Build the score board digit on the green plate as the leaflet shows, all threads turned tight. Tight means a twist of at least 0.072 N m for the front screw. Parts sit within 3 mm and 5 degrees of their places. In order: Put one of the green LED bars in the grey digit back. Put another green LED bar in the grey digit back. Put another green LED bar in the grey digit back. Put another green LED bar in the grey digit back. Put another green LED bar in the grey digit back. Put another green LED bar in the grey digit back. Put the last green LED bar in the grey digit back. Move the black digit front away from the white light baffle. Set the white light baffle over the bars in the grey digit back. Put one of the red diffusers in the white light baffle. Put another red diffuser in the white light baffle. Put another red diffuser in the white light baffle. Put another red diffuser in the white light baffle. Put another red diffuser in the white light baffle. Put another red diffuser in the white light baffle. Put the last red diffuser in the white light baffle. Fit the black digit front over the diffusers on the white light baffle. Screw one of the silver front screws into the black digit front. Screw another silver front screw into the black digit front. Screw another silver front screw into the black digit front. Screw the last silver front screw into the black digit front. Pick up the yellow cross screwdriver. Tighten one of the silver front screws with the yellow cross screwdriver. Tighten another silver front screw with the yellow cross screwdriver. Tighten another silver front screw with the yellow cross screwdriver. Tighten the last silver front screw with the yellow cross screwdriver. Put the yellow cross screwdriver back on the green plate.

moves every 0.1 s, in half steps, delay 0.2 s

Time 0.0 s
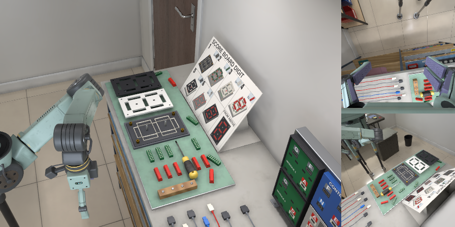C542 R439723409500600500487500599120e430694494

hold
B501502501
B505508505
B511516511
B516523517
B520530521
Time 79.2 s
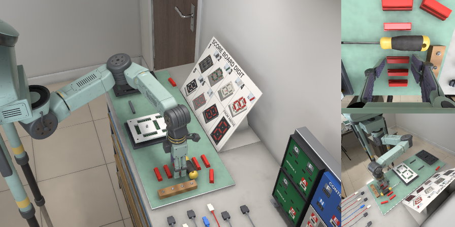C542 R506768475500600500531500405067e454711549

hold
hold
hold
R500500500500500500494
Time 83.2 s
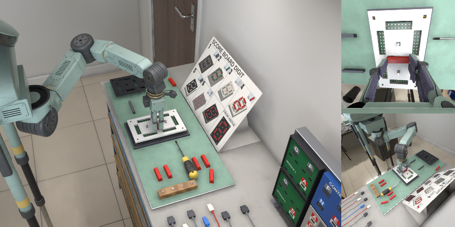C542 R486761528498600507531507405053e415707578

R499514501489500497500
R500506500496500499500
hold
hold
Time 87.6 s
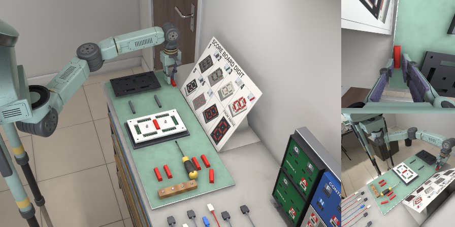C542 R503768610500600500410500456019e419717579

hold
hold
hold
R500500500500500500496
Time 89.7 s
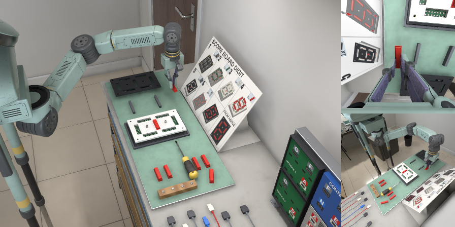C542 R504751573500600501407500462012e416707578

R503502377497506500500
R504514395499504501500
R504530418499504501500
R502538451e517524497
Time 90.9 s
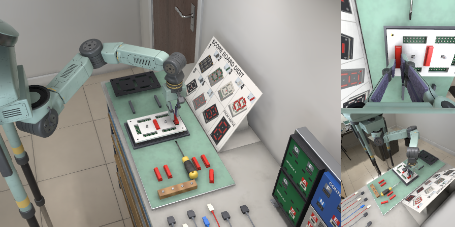C542 R505760538500600500405500468012e424711575

R499498501507502501500
R499498501514502503500
R500502500511502503500
R501504499
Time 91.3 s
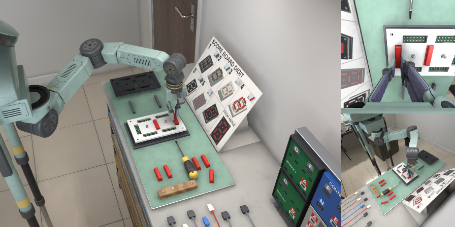C542 R505760538499600505405500469012e425709574

R501504499
R501504496
R500512497493500499500
R500520503487500496500
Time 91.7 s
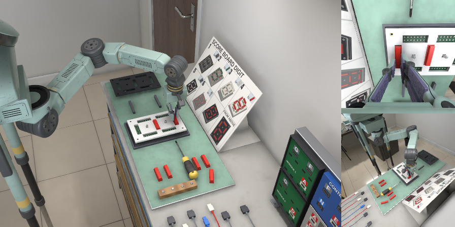C542 R505760538498600507405500469012e426709574

R500514503487500496500
hold
R500504500
hold
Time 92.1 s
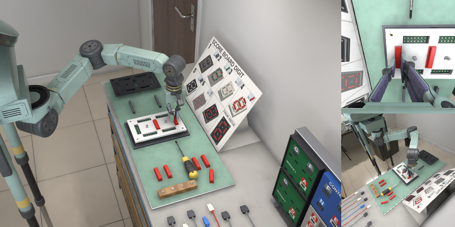C542 R505762538500600500405500469012e424712576

R500504500500500500510
hold
hold
hold
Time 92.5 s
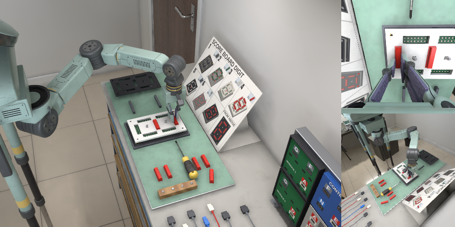C542 R505763538500600500405500469015e424712576

R500500500
R500486500
R500466497500502500540
R504446487500510500540
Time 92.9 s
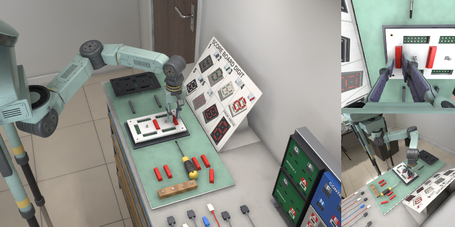C542 R505762538500600500405500469022e424712576

R509440472500522500540
R520458447500542500538
R531482425501560501500
R535498413501568501500
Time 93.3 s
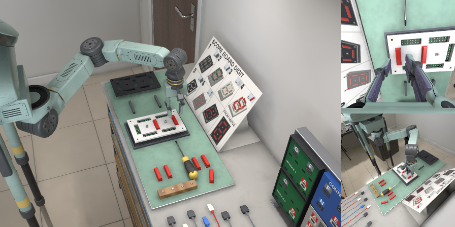C542 R507751532500600500401500485045e428707572

R536502409500572500500
R534500411499572499500
R535500410499572499500
R536500409500572500500
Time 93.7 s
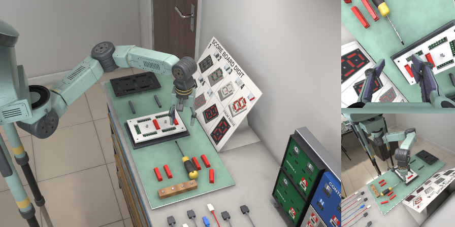C542 R515751514500600500406500535066e441708563

R536502411500572500500
R536500411499572499500
R534502414499570499500
R528516425501560499500
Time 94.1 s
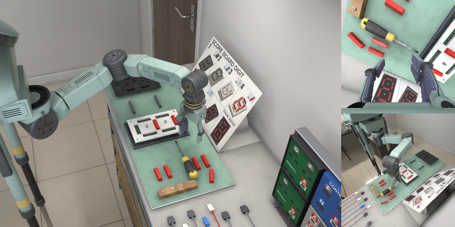C542 R522751495499600500437500578066e453709549

R522532442501546499500
R513538468499526499500
R507536487499510499500
R501526499
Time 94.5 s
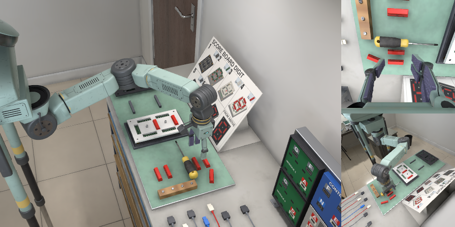C542 R527756482500600500467500594066e460712540

R499514499
R500506500
R500504500
hold
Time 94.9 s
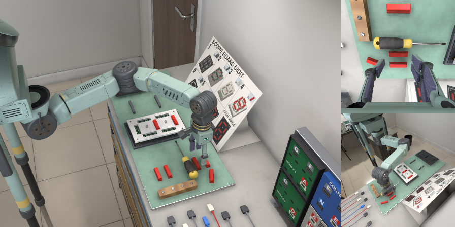C542 R527760482500600500468500595066e460714540

hold
hold
R500484500
R497468500500498500460
R490454496500486500460
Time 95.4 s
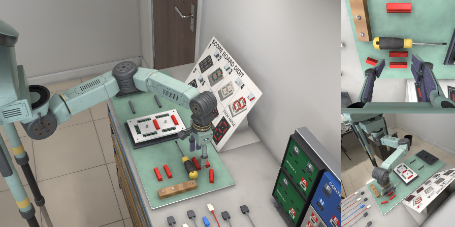C542 R527760482500600500468500595066e460714540

R480456494500472500460e490462501
R470472490500454500500e483454508
R461488488500438500500
R455498485499432501500
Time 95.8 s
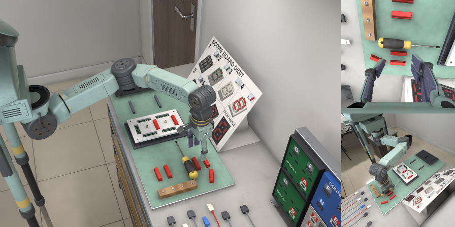C542 R524751481500600500455500589066e458706541

R455500485499432501461
R455500485500428500500
R455500485500430500500
R455502485499430501500e489494514
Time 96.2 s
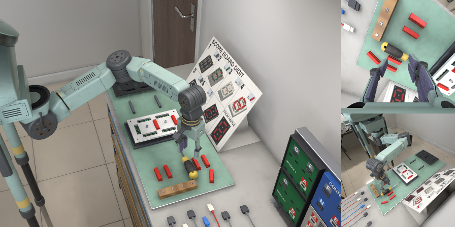C542 R515751478501600500418500557043e454702544

R455500485499430501500e490496513
R455500485499430501500
R456502487500432500500
R463516488500442500500
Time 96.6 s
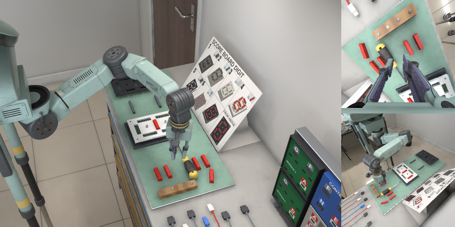C542 R506751475500600500401500510024e451700547

R472532491500456500500
R483540494499474501500
R494536497499490501500
R500524500
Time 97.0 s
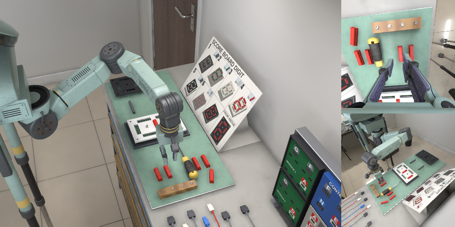C542 R498755472501600500404501473024e450698549

R500512500
R500506500
hold
R500502500
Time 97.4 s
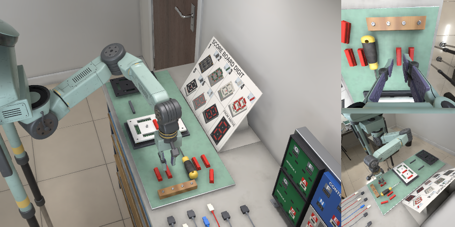C542 R498760472500600500404500471024e450700549

hold
hold
R499514499500496500497
R497530497500494500500
R499538499
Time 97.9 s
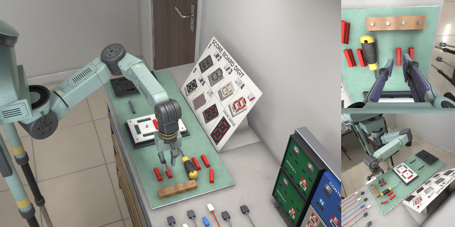C542 R498760472500600500404500471024e450700549

R499534501
R499522501
R500508500
hold
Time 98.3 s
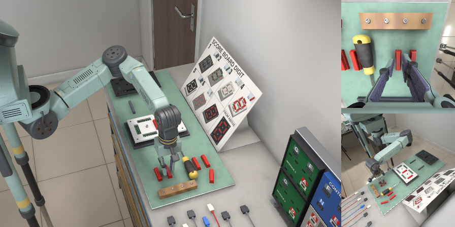C542 R498768472500600500405500468021e451703550

R500500500500500500488
hold
hold
hold
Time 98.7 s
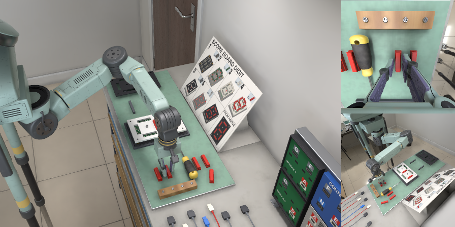C542 R498768472500600500405500468017e451703550

hold
hold
R500500500500500500496
hold
hold
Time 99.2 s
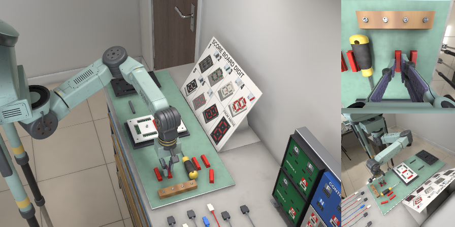C542 R498768472500600500405500468012e451703550

hold
hold
R500482500
R500460500
R499434504
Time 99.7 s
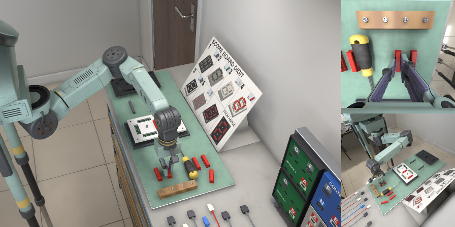C542 R498767472500600500405500468012e451703550

R493420513
R477434539
R460460567
R445486593
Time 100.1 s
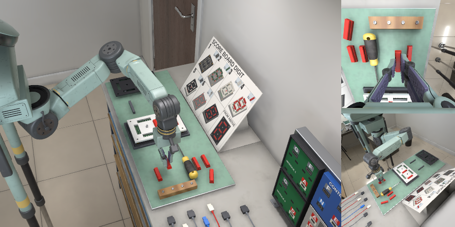C542 R496753476501600500405501468012e447696552

R439496604
R436502610
R435502608
R435502608
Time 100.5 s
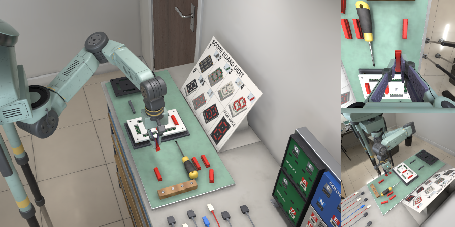C542 R484751496501600499405501468012e428697568

R436504607
R445516593
R460530570
R477538539
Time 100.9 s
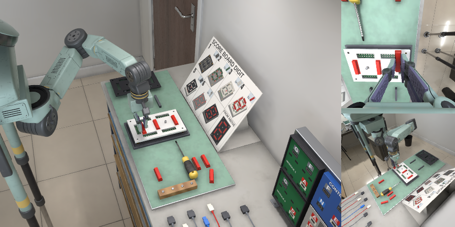C542 R471752517501600499405501468012e406702580

R490536515
R500526503
R501514501
R500506500
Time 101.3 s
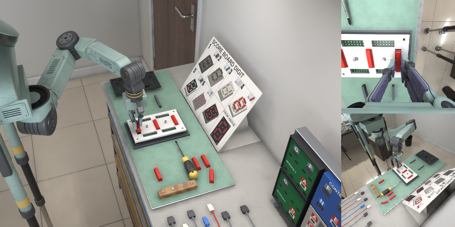C542 R468759523500600500405500468012e401706583

R499502499
hold
R500502500
hold
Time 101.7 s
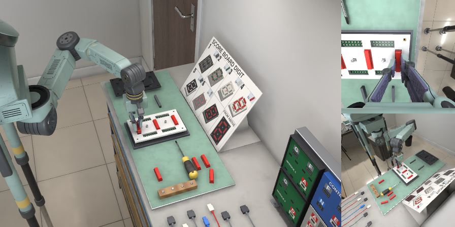C542 R468760523500600500405500468012e401707583

R500500500
R500498500501500501500
R500498500508502503500
R500500500513502504500
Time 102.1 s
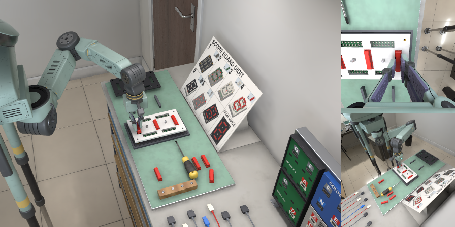C542 R468760523500600500405500468012e401707583

R500502500511502503500
R500506500504500501500
R500506497
R501504496
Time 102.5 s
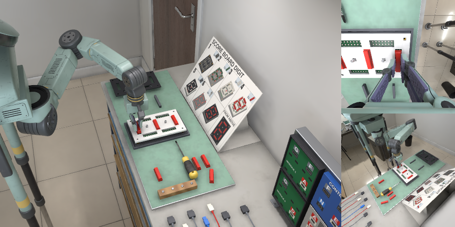C542 R468760523498600507405500469012e404704581

R501510499492500497500
R500516503487500496500
R499512504489500497500
R499506501496500499500
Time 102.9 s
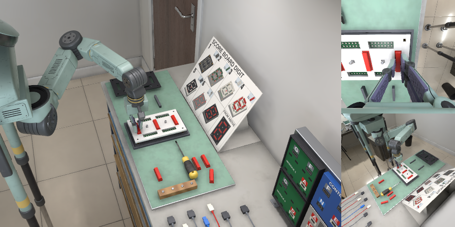C542 R468762522499600502405500469012e402707583

R500504500
hold
R500504500500500500510
hold
hold
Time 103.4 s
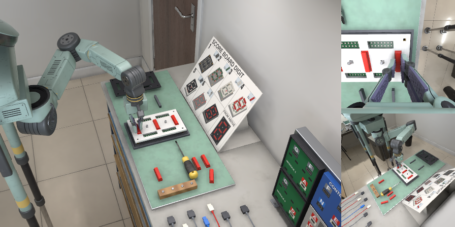C542 R468763523500600500405500469012e401708583

hold
hold
hold
R499500499
R499484499
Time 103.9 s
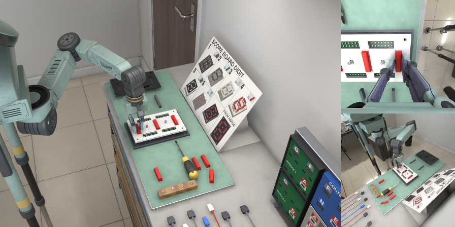C542 R468763523500600500405500469021e401708583

R501464496500500500503
R509446480
R516440456
R532460421
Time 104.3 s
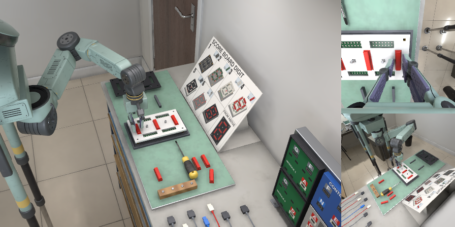C542 R468758522500600500405500469024e402705582

R544484393
R550500376
R550502373
R550500373
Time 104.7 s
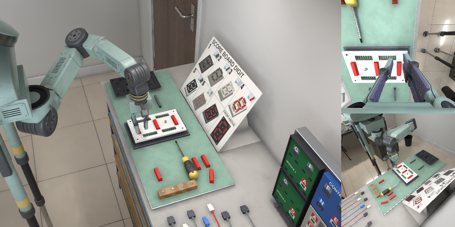C542 R475751504500600500405500469025e422697572

R548502378e611518419
R542514394e596536429
R535530416
R520538449
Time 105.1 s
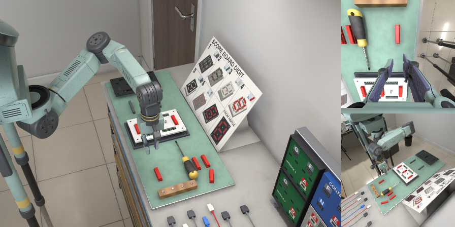C542 R485751478500600500405500469025e444698555

R507540479
R503530497
R501516501
R500506500
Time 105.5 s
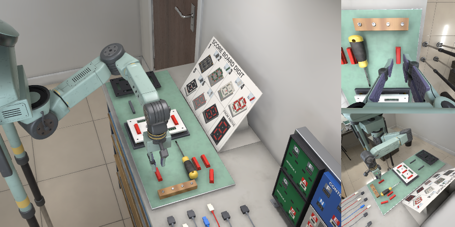C542 R489759469500600500405500469025e450702550

hold
hold
hold
R500516500
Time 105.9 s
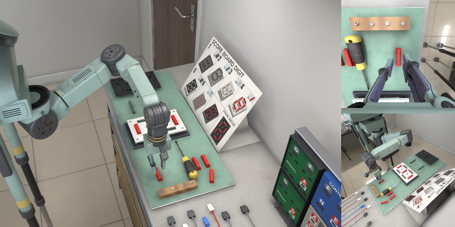C542 R489760469500600500405500469025e450702550

R499532499500498500500
R499538499
R499534499
R500520500
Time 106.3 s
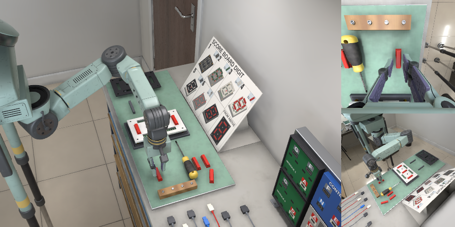C542 R489765469500600500405500468025e451704551

R499508501
hold
R500500500500500500484
hold
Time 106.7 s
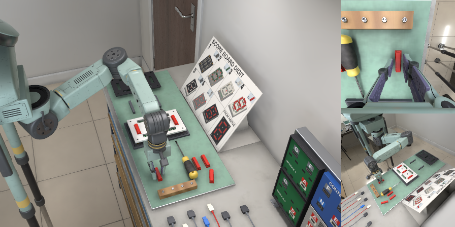C542 R489768469500600500405500468025e451705551

hold
hold
hold
hold
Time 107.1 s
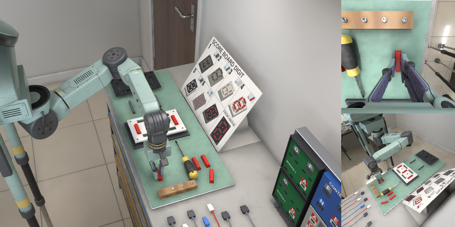C542 R489768469500600500405500468012e451705551

R500500500500500500496
hold
hold
hold
hold
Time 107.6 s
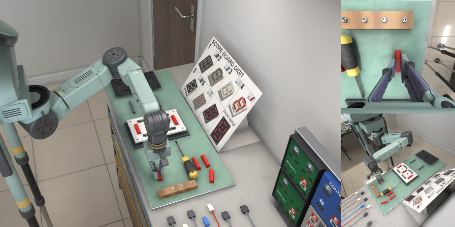C542 R489768469500600500405500468012e451705551

R500480500
R499458501
R499430504500494500500
R498418513500486500500
R495436535500466500500
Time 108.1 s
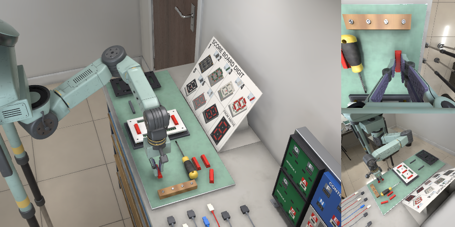C542 R489760469500600500406500467012e449702551

R491466556500446500500
R488490571500434500500e449488547
R486498578501428501500e454514553
R488500579500424503500e451516553
